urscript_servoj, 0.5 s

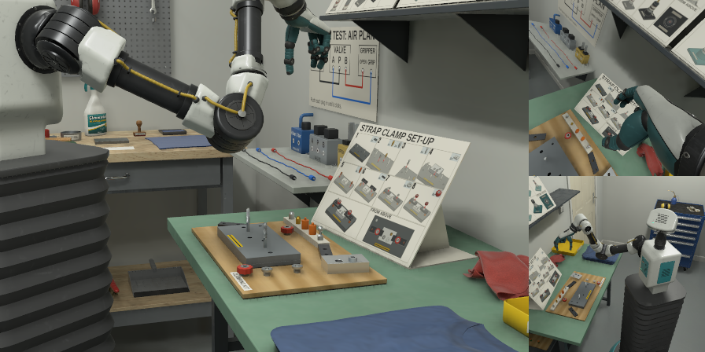R joints 46 40 117 44 -111 30, 497 -363 425, 15 13 -98, 98 -16 13, 71, tips 15 4 125, 24 88 126, 6 91 125, -10 40 66, -21 39 60. Torso joints 437. Base. Camera -791 -1254 481, 77 60 -19, 61 -79 0
servoj([0.8077, 0.6999, 2.0410, 0.7704, -1.9396, 0.5224])
rq_move(67)
set_thumb([0.015, 0.004, 0.125])
set_index([0.024, 0.088, 0.126])
set_middle([0.006, 0.091, 0.125])
set_ring([-0.010, 0.040, 0.066])
set_little([-0.021, 0.039, 0.060])
set_torso([0.437])
set_base([0.000, 0.000, 0.0000])

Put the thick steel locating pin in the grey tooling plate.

servoj([0.7598, 0.3515, 1.6878, 0.2352, -1.6920, 0.5615])
rq_move(170)
set_thumb([0.015, 0.023, 0.125])
set_index([0.024, 0.071, 0.126])
set_middle([0.006, 0.068, 0.125])
set_base([0.000, 0.000, 0.0003])
